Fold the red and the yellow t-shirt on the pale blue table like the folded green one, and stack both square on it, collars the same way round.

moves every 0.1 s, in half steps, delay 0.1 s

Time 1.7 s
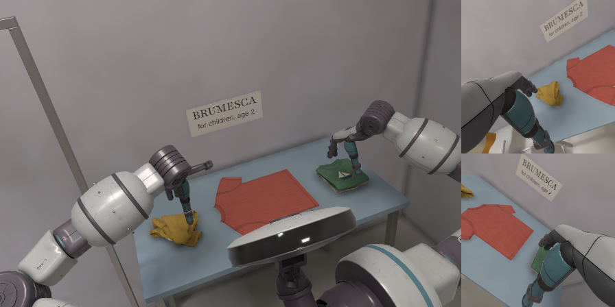C532 R577699531500600500456500590119t521486652i530630654m506630655e672690444 L438678468500600500544500410119t521514652i530370654m506370654e363656374

hold
B500499500
B500496500
B501493500
B502489500
B502484500
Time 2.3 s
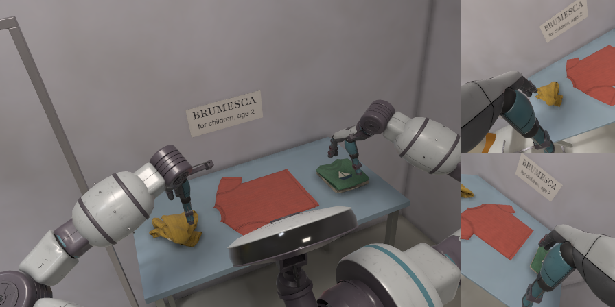C532 R578698532500600500456500590119t521486652i530630654m506630655e674690445 L440678469500600501544500410119t521514652i530370654m506370654e365656375

B502480500
B502477500
B503475499
B503471499
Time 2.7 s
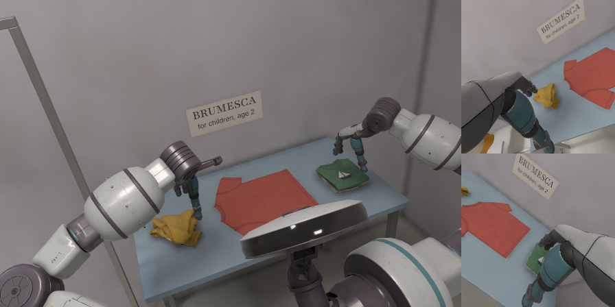C532 R586698536500600500456500590119t521486652i530630654m506630655e682689450 L447678474500600500544500410119t521514652i530370654m506370654e373656380

B504469500
B504466500
B504464500
B504462500
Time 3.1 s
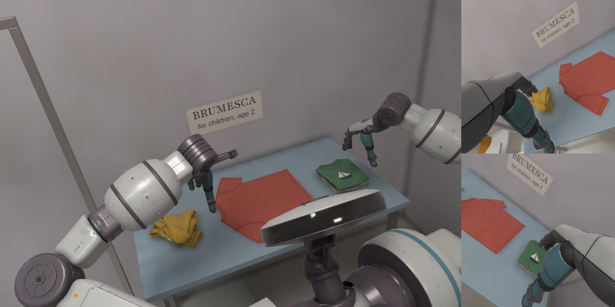C532 R597698543500600500456500590119t521486652i530630654m506630655e693690457 L458678481500600500543500410119t521514652i530370654m506370654e384656388

B504461500
B504459499
B505459499
B505459500
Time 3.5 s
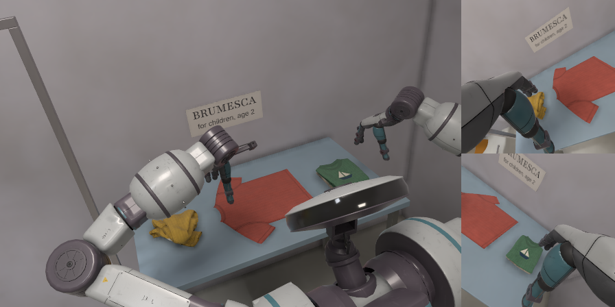C532 R611698552500600500456500590119t521486652i530630654m506630655e707690465 L472678490500600500543500410119t521514652i530370654m506370654e398656397

B505459500
B504459500
B504460499
B504461499
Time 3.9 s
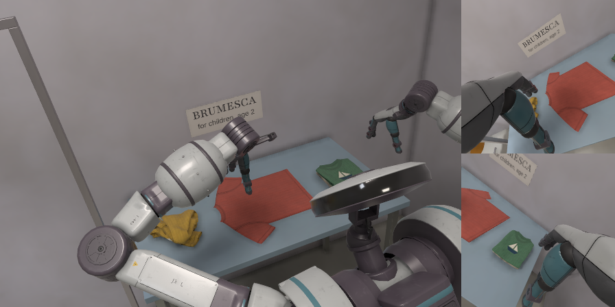C532 R625699561500600500456500590119t521486652i530630654m506630655e722690474 L486678499500600500543500410119t521514652i530370654m506370654e412656406

B504462500
B504464500
B504467500
B504470499
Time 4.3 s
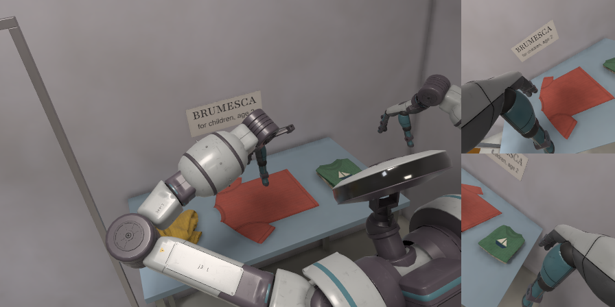C532 R639699569500600500456500590119t521486652i530630654m506630655e734690482 L499678507500600500543500410119t521514652i530370654m506370654e425656414

B503473500
B503475500
B502478500
B502482500
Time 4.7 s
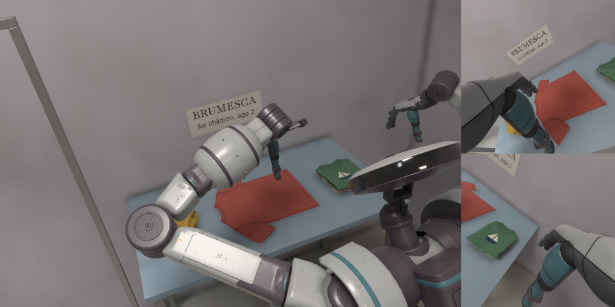C532 R648699575500600500456500590119t521486652i530630654m506630655e743690487 L509678513500600500543500410119t521514652i530370654m506370654e434656419

B501486500
B501490500
B501494500
hold
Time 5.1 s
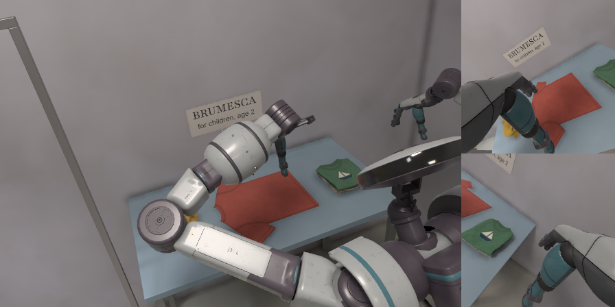C532 R653699577500600499456500590119t521486652i530630654m506630655e747690490 L514678516500600500543500410119t521514652i530370654m506370654e438656422

hold
hold
hold
hold
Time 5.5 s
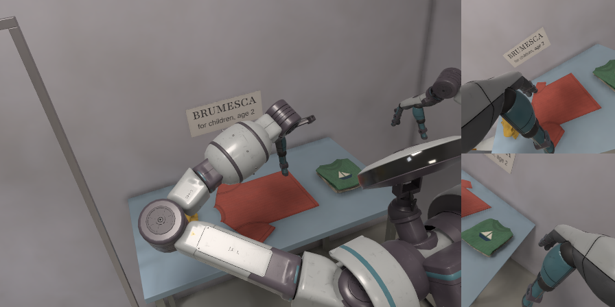C532 R652698578500600500456500590119t521486652i530630654m506630655e747690490 L513678516500600500543500410119t521514652i530370654m506370654e438656422

hold
hold
hold
hold
hold
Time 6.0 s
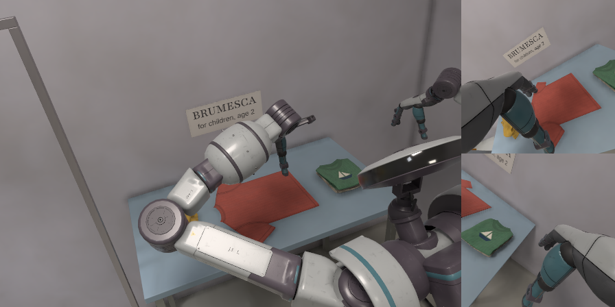C532 R653698578500600500456500590119t521486652i530630654m506630655e747690490 L513678516500600500543500410119t521514652i530370654m506370654e438656422

hold
Re498512504 Le499500498
R502500499
Re494520509
hold
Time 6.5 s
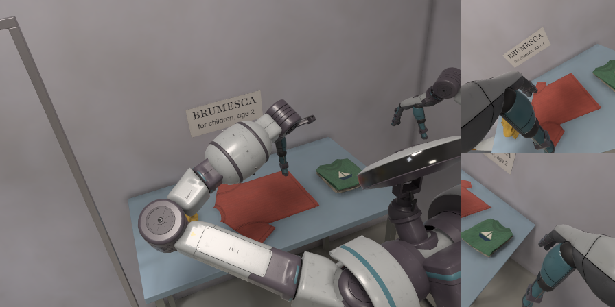C532 R653699577500600500456500590119t521486652i530630654m506630655e746692491 L513678516500600500543500410119t521514652i530370654m506370654e438656422

Re494520509
Re494522509
R501500502e490532514
Re488534515
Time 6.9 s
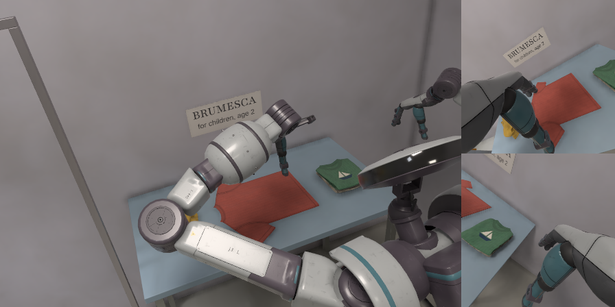C532 R653698578500600500456500590119t521486652i530630654m506630655e745697493 L513678516500600500543500410119t521514652i530370654m506370654e438655422

R500502500t500501500i500499500m500499500e486538516 Li500501500m500501500
R492502503t500504501i500496501m500496500e490512514 L496500505t500496501i500504501m500504500
R480500506t500507501i500493501m500492500e497478509 L492502513t500493501i500507501m500508500
R473500510500502500500t500509501i500491501m500490500e500468507 L486502519t500490501i500509501m500510500
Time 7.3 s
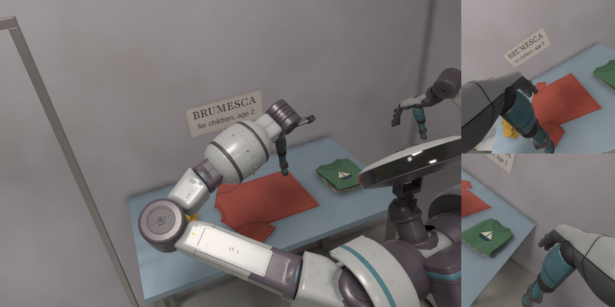C532 R651699578500600499456500590115t521490653i530625655m506626654e743700496 L513678517500600500543500410115t522510653i530375655m506374654e438656422

R472500511t500510500i500490500m500489500e489488519 L484500520t500490500i500510500m500511500
R472502511t500511500i500490500m500489500e476518532 L487502520t500489500i500510500m500511500
R469502511t500511500i500490500m500489500e467532541 L488502522t500489500i500510500m500511500
R465502513t500511500i500490500m500489500 L485502524500502500500t500489500i500510500m500511500
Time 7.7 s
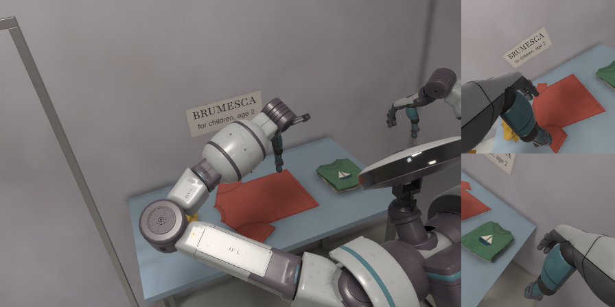C532 R645699580500600500456500590089t522503653i530612655m506612654e739701501 L510678521500600500543500410089t522497653i530388655m506388654e438657423

R447504518500502500500t500511500i500489500m500489500 L475506535t500489500i500511500m500511500
R425504524t500511500i500490500m500489500 L465508549t500489500i500511500m500511500
R411506531t500511500i500489500m500489500 L461514558t500489500i500511500m500511500
R411508531500502500500t500510500i500489500m500489500 L460516559500502500500t500490500i500511500m500511500e501512513
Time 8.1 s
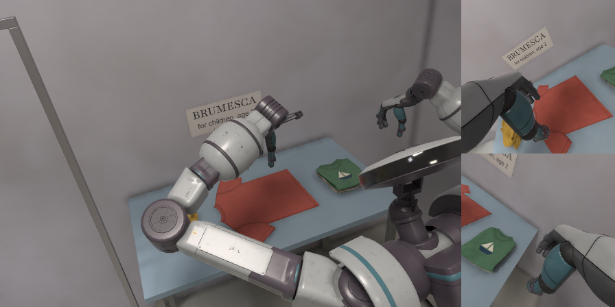C532 R631699585500600500457500590062t522517653i530599655m506599655e724711516 L504679530500600500542500409062t522483653i530401655m506401655e438659426

R413508528t500509500i500494500m500495500 L462516556t500491500i500505500m500505500e503512515
R417508523t500507500i500495500m500495500 L463514553503502501500t500498500i500505500m500504500e503514515
R418508524502502499500t500502500i500496500m500496500 L464518552t500498500m500502500e503514515
R418512524t500502500 L464524552i500504500e503516515
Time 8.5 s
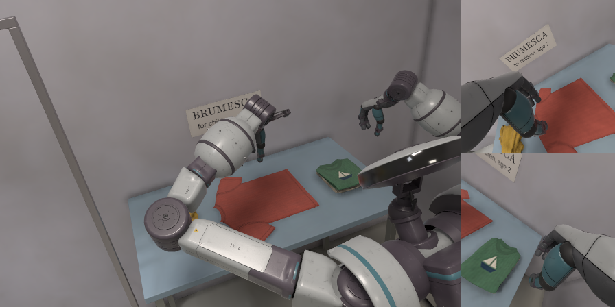C532 R614701590500600499458500591045t522525653i530591655m506591655e708716528 L496682541500600500541500409048t522477653i530409655m506408654e439662429

R419512526t500505499i500494499m500498499 L465526553501502502500t500490498i500508498m500504499e504514517
R421514522t499500500i500499500m500499500 L465528553t500498500i500499500m500501500e505514518
R425514520501502502500t500501500i500501500 L466526551
R427514519t500499500 L468528549502502499500
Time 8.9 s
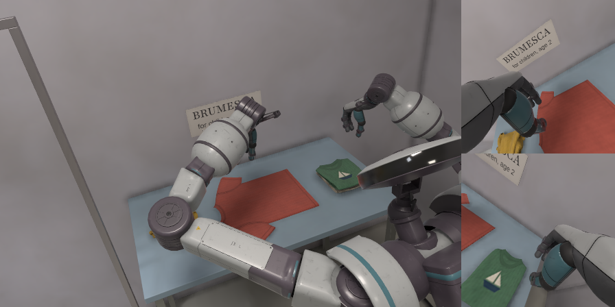C532 R598703595500600499459501591041t521527653i530588655m506589654e693718536 L489688552500600499540500408042t522473653i530411655m506410654e440664433

R427516519 L469530548i500499500m500499500
R427518519502502499500m500501500 L469534548
R429518520 L470534546501502502500e505512518
R431518518 L470536546
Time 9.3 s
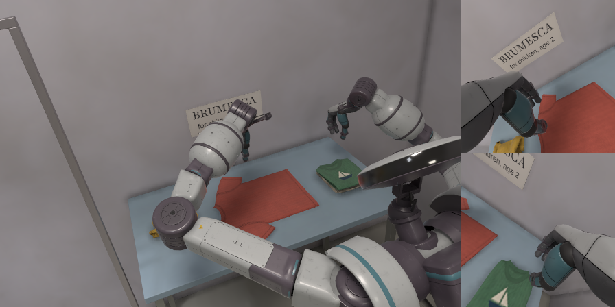C532 R583706599500600500460501592042t521527653i530589655m506589654e680720541 L483694562500600499539499408044t522474653i530410655m506409654e441668438

R432518516501502502500 L472534545
R433520515 L472538545
R433520515 L472540545500502500500
R435522514502502499500e452500510 L473540543
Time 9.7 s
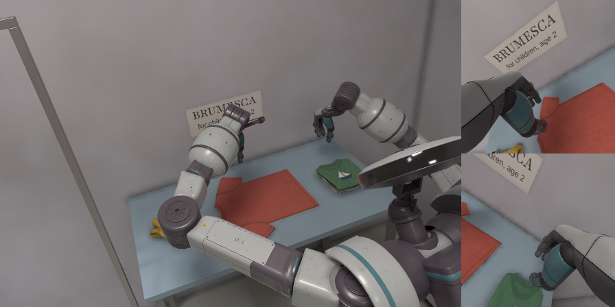C532 R569710602500600500461500592042t521527653i530589655m506590654e668721544 L477702571500600499538499408044t522474653i530410655m506409654e443672443

R437522512 L475540542
R440524510 L474538541503502501500
R439526509501502502500 L477540541e509516518
R440524510 L477542541
